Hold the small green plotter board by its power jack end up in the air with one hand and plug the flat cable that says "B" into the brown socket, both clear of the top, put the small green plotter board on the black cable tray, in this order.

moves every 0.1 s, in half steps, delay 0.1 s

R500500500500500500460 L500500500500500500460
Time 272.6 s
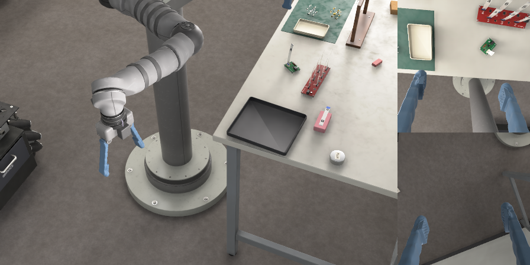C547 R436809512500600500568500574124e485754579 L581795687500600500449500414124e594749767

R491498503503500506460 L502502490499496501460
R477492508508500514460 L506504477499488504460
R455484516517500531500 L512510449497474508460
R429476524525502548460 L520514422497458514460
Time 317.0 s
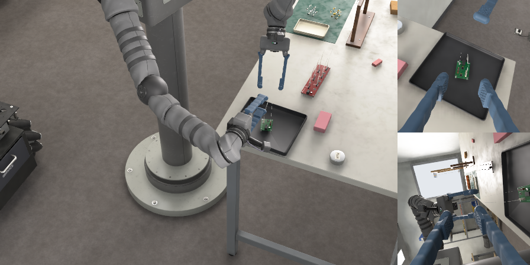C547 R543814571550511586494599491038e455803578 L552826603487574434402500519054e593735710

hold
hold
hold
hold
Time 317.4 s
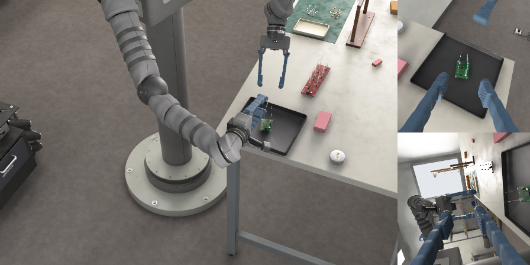C547 R543814571550511586494599491038e455803578 L552825603487574434402500519054e593734710

hold
hold
hold
hold
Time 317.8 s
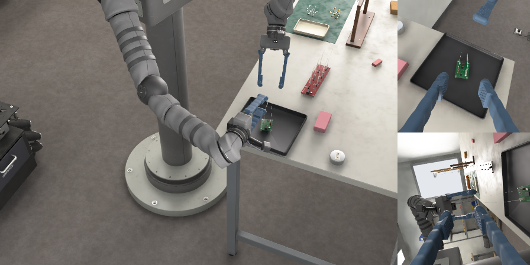C547 R543814571550511586494599491038e455803578 L552825603487574434402500519054e593734710

hold
hold
hold
hold
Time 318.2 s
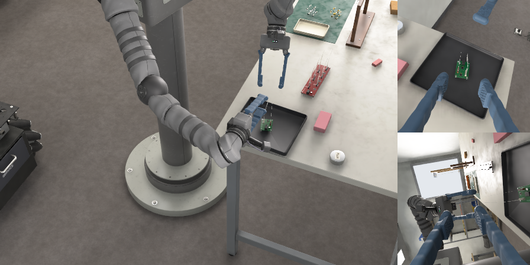C547 R543814571550511586494599491038e455803578 L552825603487574434402500519054e593734710

done
